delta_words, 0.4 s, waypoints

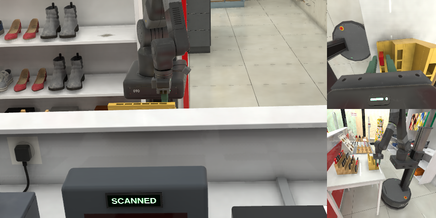R -27 701 1640, 0 100 0, -8 0 -100, 26. Base. Camera 751, -2 40 92, 100 5 0

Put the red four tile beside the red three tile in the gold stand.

R left 7 up 117 near 16 cw 1 B500500500
